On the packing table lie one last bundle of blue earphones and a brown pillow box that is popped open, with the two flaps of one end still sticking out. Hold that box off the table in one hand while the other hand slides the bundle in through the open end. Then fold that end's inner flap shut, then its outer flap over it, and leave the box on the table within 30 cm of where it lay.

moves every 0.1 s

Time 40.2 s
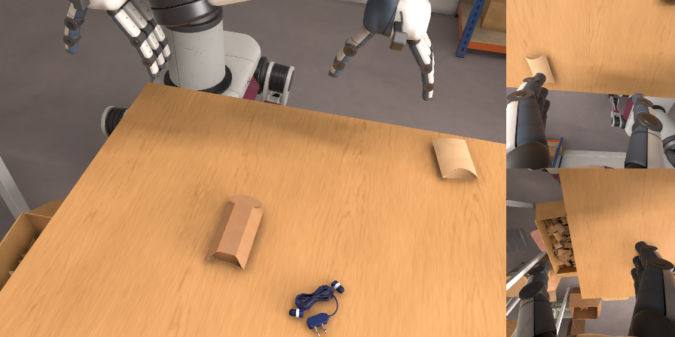C548 R448606410500600500596500471126t500425645i523574647m500574647r477574647e381539451 L554618408500600500404500529126t500576645i523426647m500426647r477426647e476577408

hold
Li500498499r500498499
Li500490495r500490495
Li500486493r500486493
Li500480489r500480489
Li500484491r500484491
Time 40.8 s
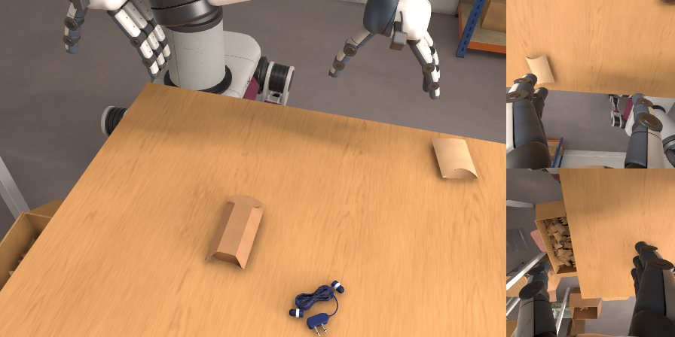C548 R448606410500600500596500471126t500425645i523574647m500574647r477574647e381539451 L554618408500600500404500529126t500576645i523413640m500426647r477413640e476577408

Li500487491r500487491
Li500491492r500491492
hold
Lt500499500m500501500
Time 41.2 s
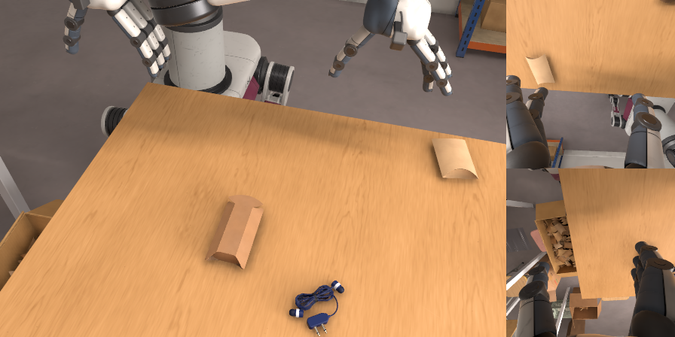C548 R448606410500600500596500471126t500425645i523574647m500574647r477574647e381539451 L554618408500600500404500529126t500576645i523400631m500426647r477400631e476577408

L498500499t500491500m500509500
L494500498t500488500m500512500
L494500498t500489500m500511500
Lt500491499m500511499
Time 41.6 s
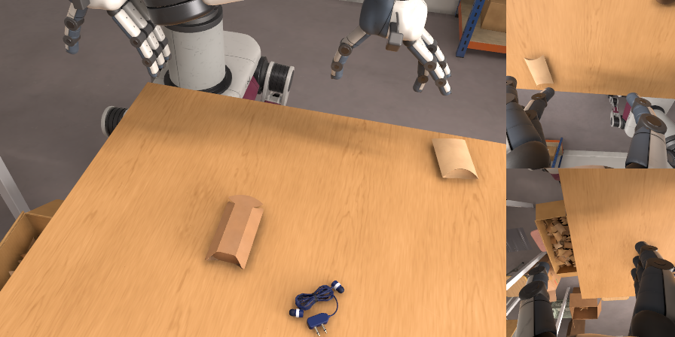C548 R448606410500600500596500471126t500425645i523574647m500574647r477574647e381539451 L552618407500600500404500529110t500565645i523398629m500437647r477398629e475577408

Lt500492500m500511500
Lt500493500m500511500
Lt500494500m500512500
Lt500493500m500512500
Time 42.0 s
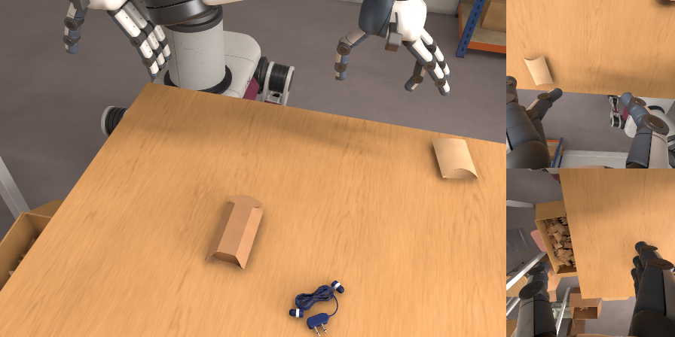C548 R448606410500600500596500471126t500425645i523574647m500574647r477574647e381539451 L552618407500600500404500529090t500558646i523398629m500450647r477398629e475577408

Lt500493499m500512500
Lt500492499m500512500
L500500501t500491500m500512500
L499502504502499502500t500491500m500512500
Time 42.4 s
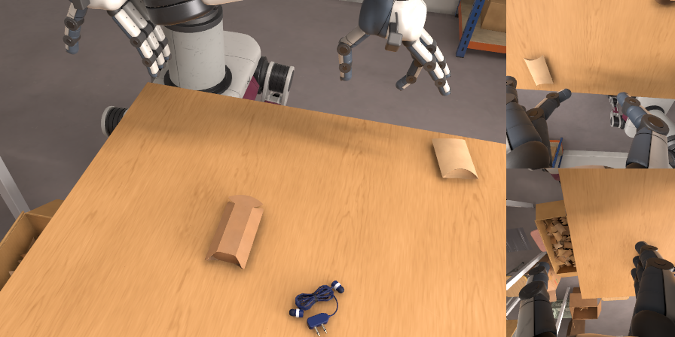C548 R448606410500600500596500471126t500425645i523574647m500574647r477574647e381539451 L552618407500600500404500529068t500550645i523398629m500464647r477398629e475577408

L499506508505498504500t500491500m500512500
L499509513507497506500t500491500m500512500e507495497
L498511517509497508500t500490500m500505500e509491497
L496512522511496510500t500488500m500505500e512490497
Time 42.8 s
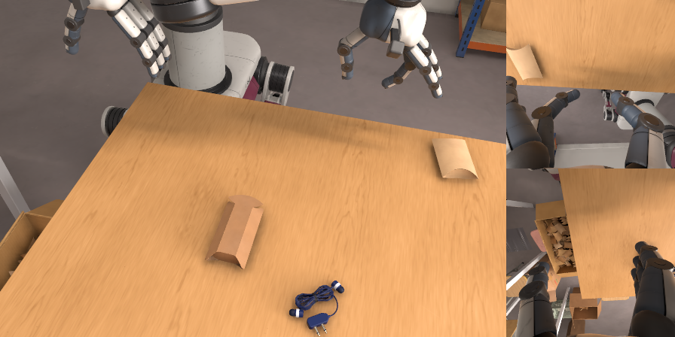C548 R448606410500600500596500471126t500425645i523574647m500574647r477574647e381539451 L551621413492599510404489525046t500540645i523398629m500477647r477398629e478575407

L494514525514496512500t500488500m500503500e515490496
L491514528516496514500t500488500m500503500e517489495
L488513531518497516500t500488500e519486496
L486510533519499519500t500497499i500500501m500506498r500500501e522485496
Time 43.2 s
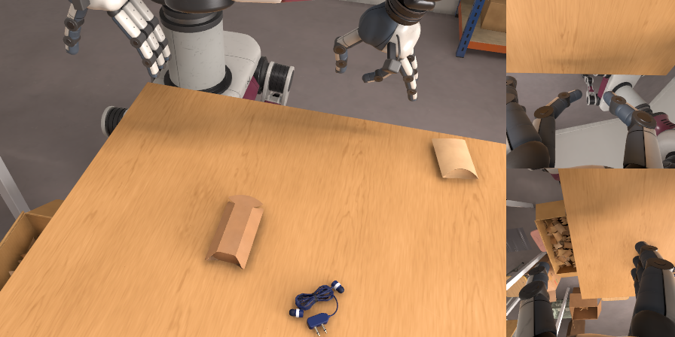C548 R448606410500600500596500471126t500425645i523574647m500574647r477574647e381539451 L547627425472591531407466514030t500527645i523398629m500479647r477398629e485571405

L484507534520500521500t500497500m500501500e525485497
L482504534521502523500t500498499m500503499e526485497
L481500532521506525500t500494499i500503503m500506499r500503503e528483499
L482496530521509527500t500499500i500501500m500499500r500501500e530482500
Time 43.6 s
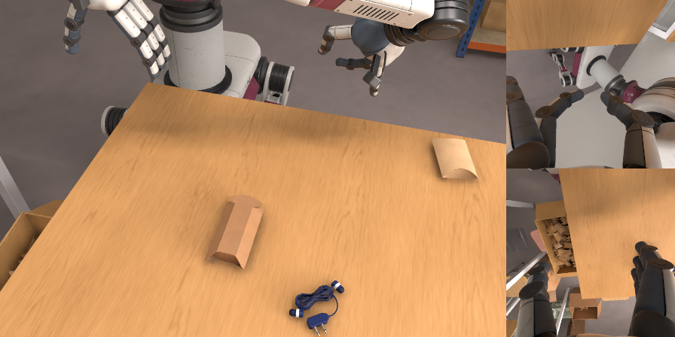C548 R448606410500600500596500471126t500425645i523574647m500574647r477574647e381539451 L540628440447563557424435502023t500524645i523398630m500483646r477398630e496564404

L485492528520512528500t500497499i500501501m500503499r500501501e531480502
L490489524518516529500t500499500i500498498m500495501r500498498e532481503
L495488519515521530500e532482505
L501490514512525530500t500500501e534482507
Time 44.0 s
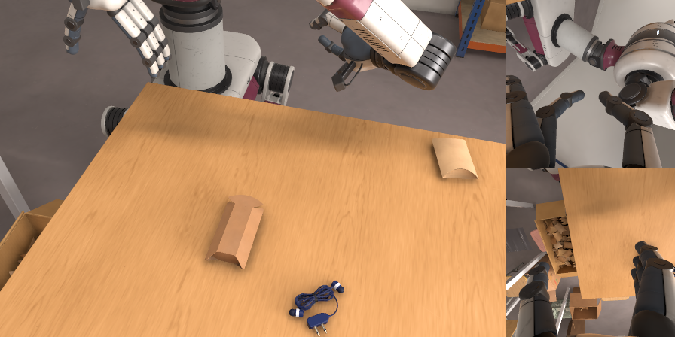C548 R448606410500600500596500471126t500425645i523574647m500574647r477574647e381539451 L535623451446521581457410494022t500522644i523399631m500482646r477399631e509556405

L504493508509527530500e534481509
L503497503506528530500e532485509
L497500499504528529500e526489508
L492501496502527527500e520492507
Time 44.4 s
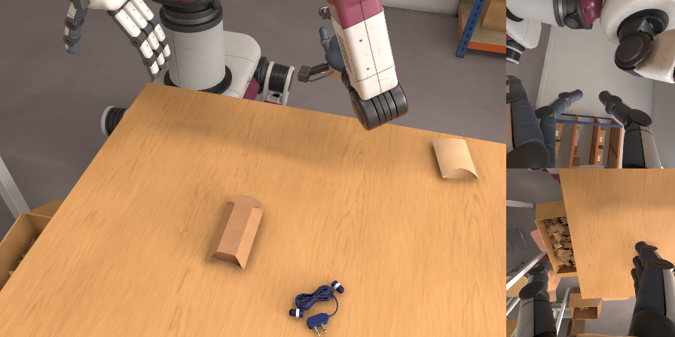C548 R448606410500600500596500471126t500425645i523574647m500574647r477574647e381539451 L537621454481494598496400493024t500522645i523399631m500480646r477399631e522550408

L490501494500527526500e519494507
L489502490498528526500e520492508
L488503485495529525500e520494508
L487504480491529524500e520493509
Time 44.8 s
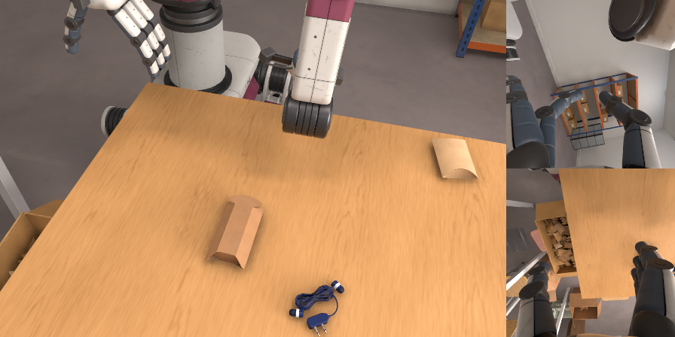C548 R448605410500600500596500471126t500425645i523574647m500574647r477574647e381538451 L533622449525497597530405489024t500522645i523399631m500480646r477399631e530547411

L486503476487529522500e519495509
L484502471484528521500e518493510
L481500468481526520500e518492511
L479497466478524519500e519495511
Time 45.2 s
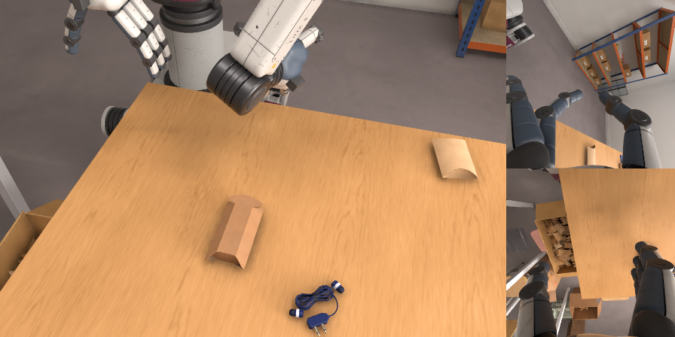C548 R448606410500600500596500471126t500425645i523574647m500574647r477574647e381539451 L527623437558530576554417491024t500522645i523399631m500480646r477399631e538544415

L477497465474521517500e524498511
L475503465468513516500e528507509
L474510464462501516500e535516509
L474513464460490516500e539522509
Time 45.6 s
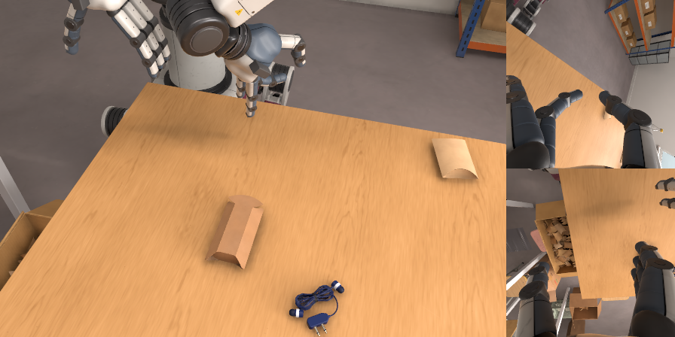C548 R448606410500600500596500471126t500425645i523574647m500574647r477574647e381538451 L516625421557571540573433514024t500522645i523399631m500480646r477399631e550546419

L475511467461481518500e538527510
L476506467465477519500e537528511
L480498467469475519500e534526513
Re500500499 L483492468472475519500e530525515
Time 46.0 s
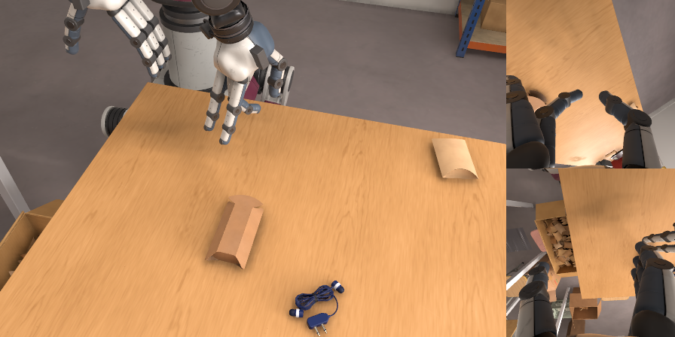C548 R448606410500600500596500471126t500425645i523574647m500574647r477574647e381539451 L505627406526596508574474562025t500522645i523399631m500480646r477399631e565557423

L487488470475476519500e527521517
L491485473479478518500e524518517
L495483476482480517500e520518515
L497484479485483515500e516516513
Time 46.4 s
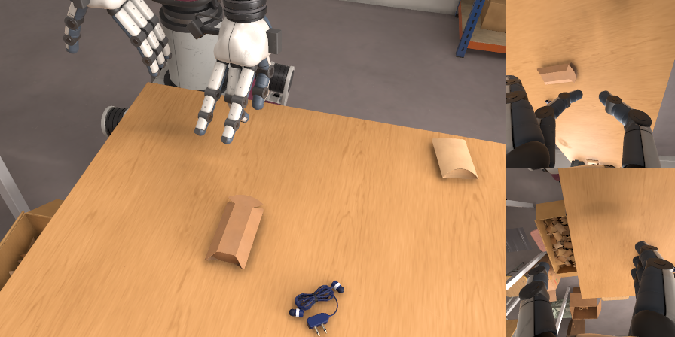C548 R448605410500600500596500471126t500425645i523574647m500574647r477574647e381538451 L500621394501598481550516585025t500522645i523399631m500480646r477399631e575565429

L499485482488486513500e514514512
L500486486490488511500e511511510
L501489491493491508500
L501493494495494505500
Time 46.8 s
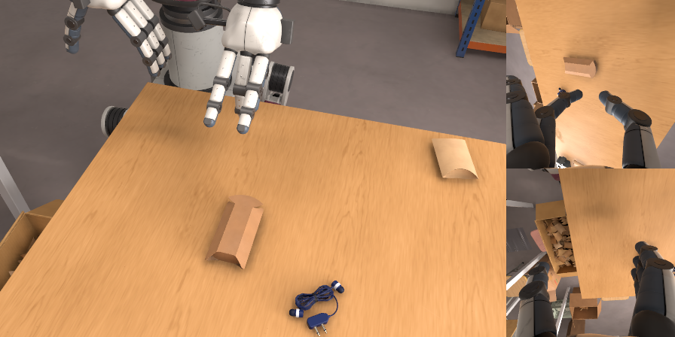C548 R448605410500600500596500471126t500425645i523574647m500574647r477574647e381539451 L499615387490594467530535589025t500522645i523399631m500480646r477399631e580570433

L500496496
hold
hold
hold
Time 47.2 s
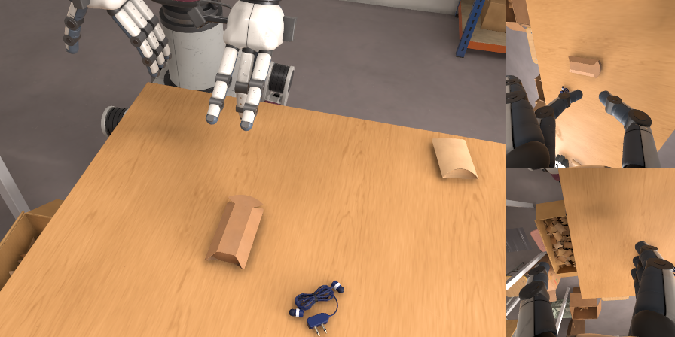C548 R448605410500600500596500471126t500425645i523574647m500574647r477574647e381538451 L499614386489593464527537589025t500522645i523399631m500480646r477399631e580570434

hold
L500510498498500501500
L500521496496500501500
L501532494495500501500
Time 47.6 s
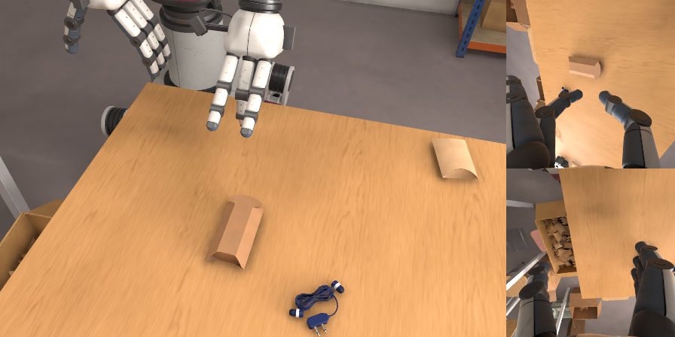C548 R448605410500600500596500471126t500425645i523574647m500574647r477574647e381538451 L499618385488592462527540588025t500522645i523399631m500480646r477399631e581572434

L500537492494500502500
L500540492493500502500
L500540492493499502500
L500539492493499502500
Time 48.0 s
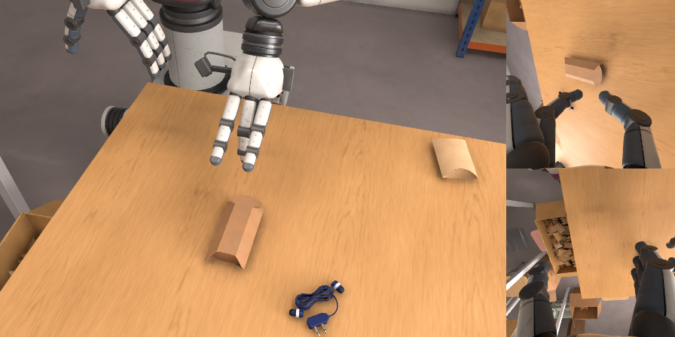C548 R448605410500600500596500471126t500425645i523574647m500574647r477574647e381538451 L499634382486588454525548584025t500522645i523399631m500480646r477399631e582577434

L500538493493500502500
L501534495493500502500
L500529496493500502500
L499524496494500502500
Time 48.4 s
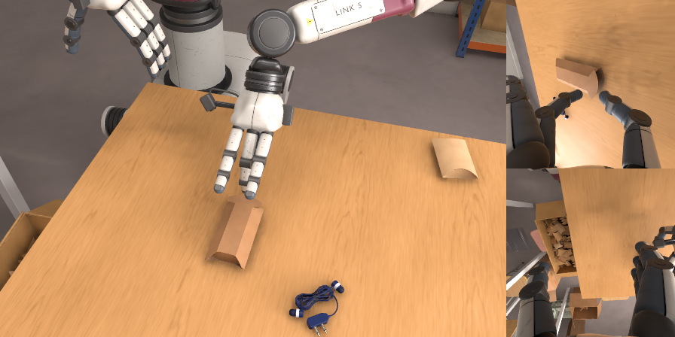C548 R448605410500600500596500471126t500425645i523574647m500574647r477574647e381538451 L499649379484582445524557579025t500522645i523399631m500480646r477399631e582582434

L499520495495500502500
L498513492497500501500
L497506489
L497501488499500500500e495503494
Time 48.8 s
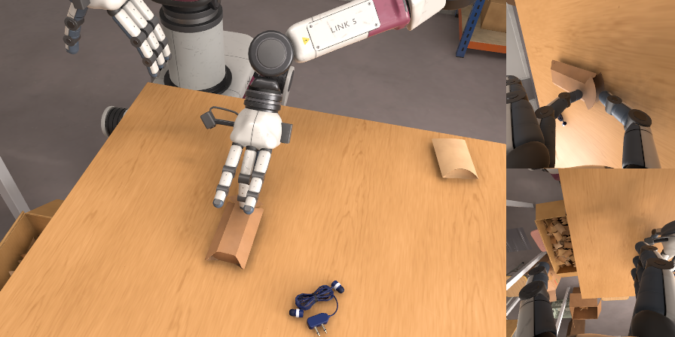C548 R448605410500600500596500471126t500425645i523574647m500574647r477574647e381538451 L498655376483579441523561576024t500522645i523399631m500480646r477399631e581584432

L498500491
L499500495
L499500498
hold
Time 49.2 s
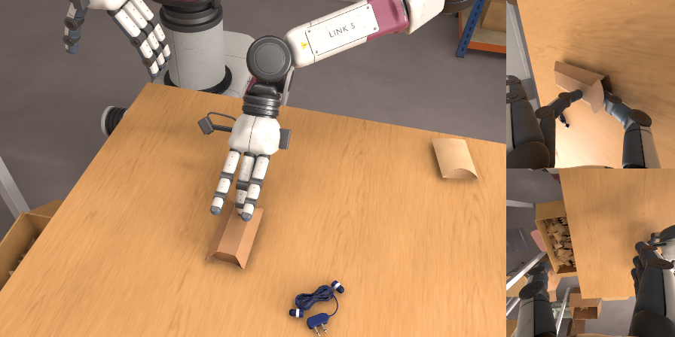C548 R448606410500600500596500471126t500425645i523574647m500574647r477574647e381538451 L497655373483579441523562575025t500522645i523399631m500480646r477399631e580585431

hold
R499502498500503496500t500504500i500496500m500496500r500496500 L500499501t500495500i500498498m500504500r500498498
R499504495501506492500t500512500i500488500m500488500r500488500 L501497502
R498506493502509488500 L501496503500501500500t500495500m500505500
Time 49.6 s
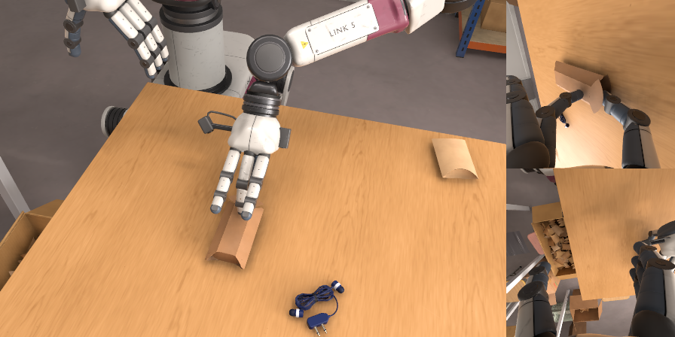C548 R448606409506600500594495467122t500429646i523569647m500569647r477569647e378540451 L498654373483579441523562575020t500520645i523400631m500482646r477400631e580585431

R498507492502511486500t500510499i500489499m500489499r500489499 L501496503t500494500m500505500
R497508492502512484500t500507499i500490499m500490499r500490499 L500496503t500495500m500505500
R497508492502512484500t500506500i500489500m500489500r500489500 L500496503t500495500m500505500
R497508491502512484500t500506500i500488500m500488500r500488500 Lt500495500m500505500
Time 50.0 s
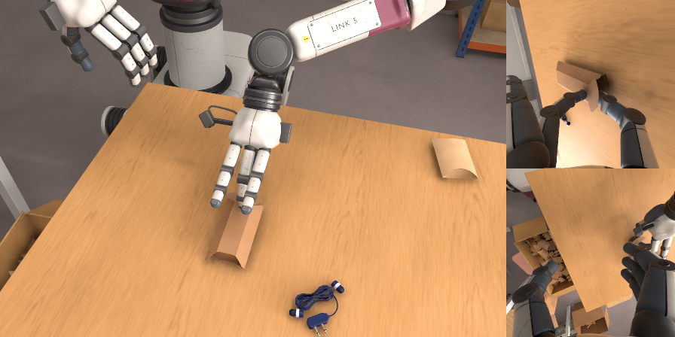C548 R447609406527596500584476451098t500439645i523555646m500555646r477555646e367545452 L498652375482579441523562575009t500514645i523400631m500487647r477400631e581585432

R498508491502512484500t500507500i500487500m500487500r500487500e472521501 Lt500495500m500505500
R497509492502511484500t500508500i500488500m500488500r500488500 Lt500495500m500505500
R497509492502511485500t500509499i500488500m500488500r500488500 L500499499t500494500m500505500
R498508492502512485500t500509499i500488500m500488500r500488500 L500494499502500500500t500498499m500502499
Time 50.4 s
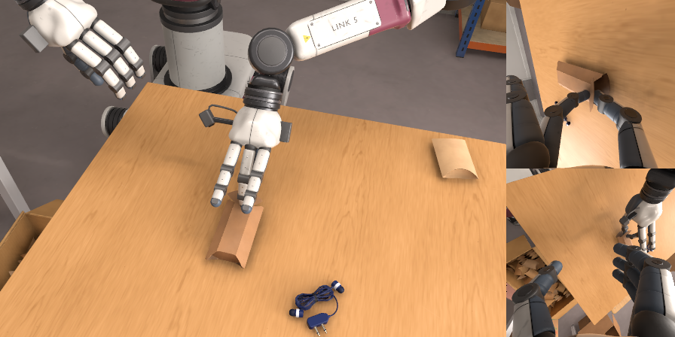C548 R447613402548588496567460438076t500447645i523541647m500541647r477541647e356554453 L498652375482579441523562575000t500509645i523400631m500492647r477400631e581585432

R498508492502512484500t500510500i500495500m500495500r500495500 L500488499503500499500t500496498i500499499m500507497r500499499
R497509492502512484500t500511500i500495500m500495500r500495500 L499482498505500498500t500493496i500502502m500512494r500502502
R498509492502512484500t500511500 L498478498506500498500t500492496i500506504m500513494r500506504
R498509492501512484500t500511500 L498475497507501499500i500507505r500507505
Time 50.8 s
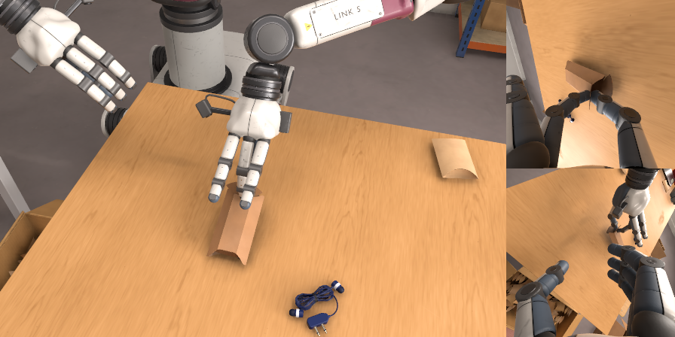C548 R446616398566575488544449426058t500458645i523534647m500534647r477534647e347562455 L498645374484583446525556579000t500508644i523402634m500494646r477402634e580581432

R498509492501512485500t500502500i500498500m500498500r500498500 L496474496508503499500i500507505r500507505
R498509492502511485500t500504500i500496500m500496500r500496500 L491474495510506500500i500507504r500507504
R498509492502511484500t500501500i500499500m500499500r500499500 L488474493511509501500i500507504r500507504
R498509493502512484500t500505500i500498500m500498500r500498500 L486476492511510502500i500507504r500507504
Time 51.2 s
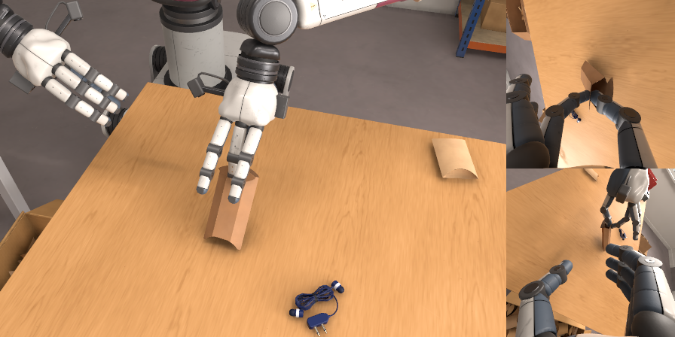C548 R446620395578559477519443420050t500463645i523531647m500531647r477531647e340571458 L494634372480589460531545584000t500507644i523412640m500494646r477412640e578575429

R499509492502512484500t500503500i500501500m500501500r500501500 L484479492511511502500i500507504r500507504
R499509492502512484500t500503500 L484481492511512502500i500507504r500507504
R499510492502512484500 L484482492511512503500i500507503r500507503
R499509493502512485500 L484482492511511503500
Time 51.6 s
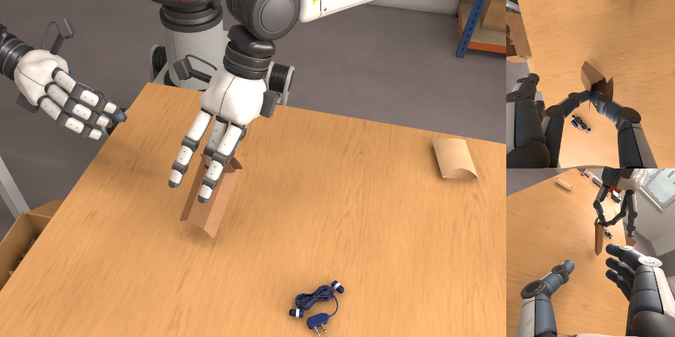C548 R445623391584540464491444417048t500466645i523531647m500531647r477531647e336581460 L487626370472594479545532583000t500507644i523419644m500494646r477419644e571570424

R499508493502512485500 L484482493510511503500
R499509493501512484500 L483482492510512503500
R499510493501512484500 L483483492511512503500
R499510492502512484500 L483482492511512503500
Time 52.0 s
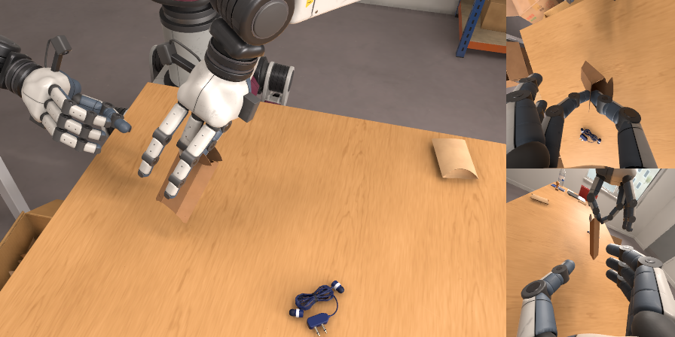C548 R445626388583522450465451420048t500466645i523532647m500532647r477532647e334594463 L480618367467594499558521579000t500507644i523422645m500494646r477422645e562567417

R500508492502511485500 L484483492510511503500
R500507494501510487500 L486485494508509503500
R500506496501508490500e503524504 L489489495507507502500
R500503498501504494500e502513502 L494494497504504501500
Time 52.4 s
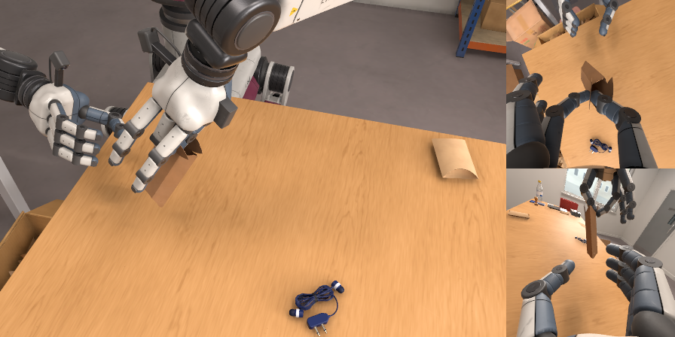C548 R444629385578508438445461426048t500466645i523532647m500532647r477532647e335607465 L474612365464592516568514572000t500507644i523422645m500494646r477422645e551565411

R500501499 L498498499501502500500
hold
hold
R506499496
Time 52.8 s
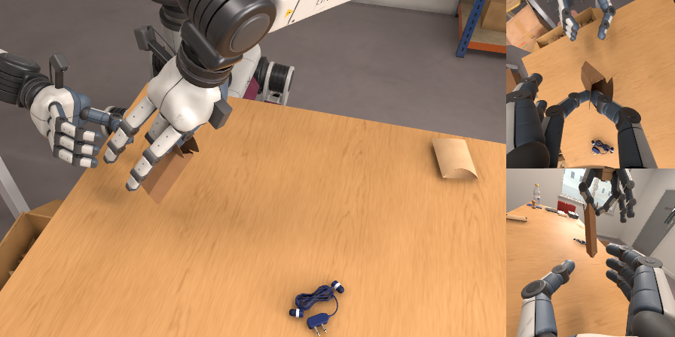C548 R444629385578507437444463426048t500466645i523532647m500532647r477532647e335609465 L473611365465592518569513571000t500507644i523422645m500494646r477422645e550565410

R512499491
R518498487500501499500
R521497485
R521497485
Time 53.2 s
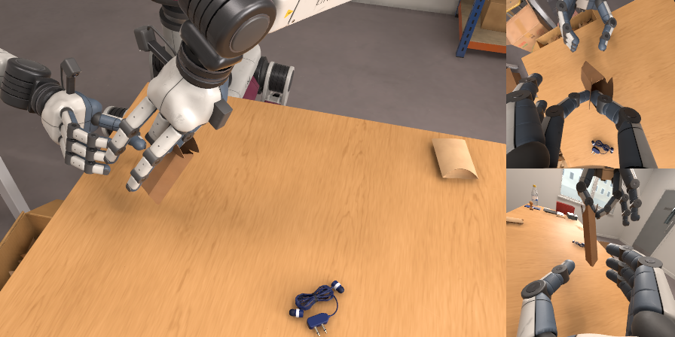C548 R451629379577506437443463427048t500466645i523532647m500532647r477532647e341608458 L473611365465592518569513571000t500507644i523422645m500494646r477422645e550565410

R519499486
R517500487
R516501487
R516501487
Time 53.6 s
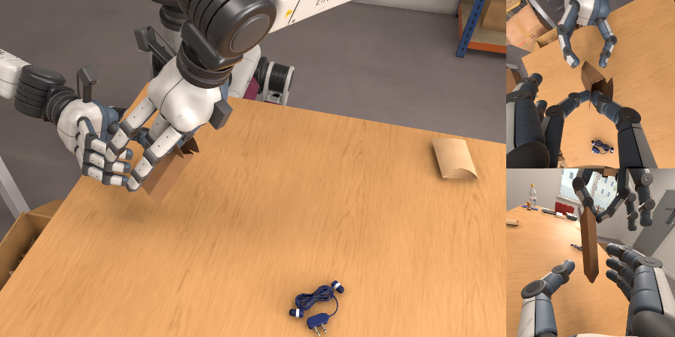C548 R459628373577506437443463427048t500466645i523532647m500532647r477532647e348608452 L474611365465592518569513571000t500507644i523422645m500494646r477422645e550565410

R515501488
R513501490
R510501493
R506500496
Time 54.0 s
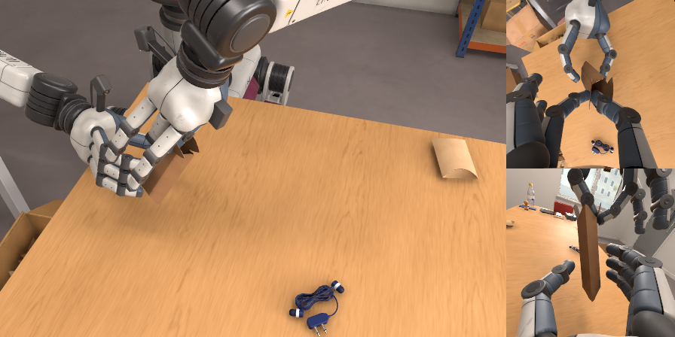C548 R464629369577506437443463427048t500466645i523532647m500532647r477532647e354608449 L474611365465592518569513571000t500507644i523422645m500494646r477422645e550565410

hold
hold
hold
Rt500509500i500492500m500492500r500492500
Rt500512500i500488500m500488500r500488500
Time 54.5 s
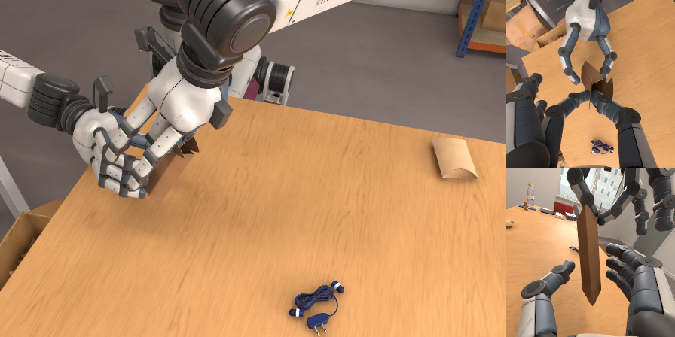C548 R465629369577506437443463427046t500467645i523531647m500531647r477531647e355608448 L474611365465592518569513571000t500507644i523422645m500494646r477422645e550565410

Rt500512500i500488500m500488500r500488500
Rt500513500i500488500m500488500r500488500
Rt500512500i500489500m500489500r500489500
Rt500502499i500499499m500499499r500499499
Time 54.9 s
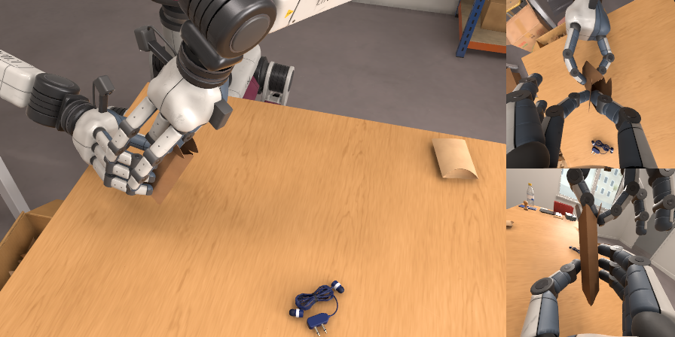C548 R465629369577506437443463427021t500479646i523518647m500518647r477517647e355608448 L474611365465592518569513571000t500507644i523422645m500494646r477422645e550565410

Rt500504497i500499498m500499498r500500498
Rt500505496i500499498
Rt500509497i500495499m500496499r500496499
Rt500507498
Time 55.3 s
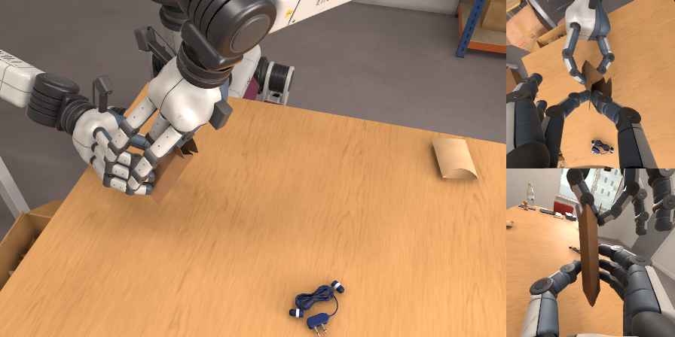C548 R465629369577506437443463427021t500480644i523519646m500519646r477518646e355608448 L474611365465592518569513571000t500507644i523422645m500494646r477422645e550565410

Ri500494499m500495499
hold
hold
L500498499t500496499m500506498
